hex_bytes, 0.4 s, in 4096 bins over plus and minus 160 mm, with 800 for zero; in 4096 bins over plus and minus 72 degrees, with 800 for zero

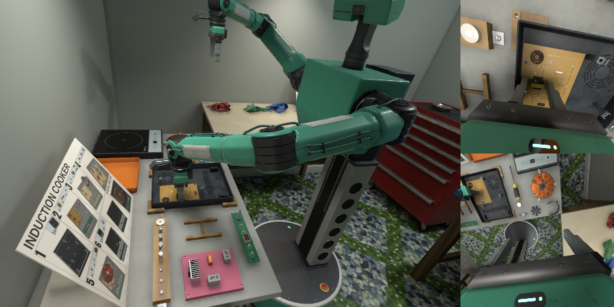R -51 178 1156, 0 100 0, -25 0 97, 110. L -119 623 722, 1 100 1, -24 -1 97, 42. Base. Camera 661, 6 50 86, 99 -12 0

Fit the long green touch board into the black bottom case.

7FE7FF7FF8008008000006245F066C8098009CB9DD800800800
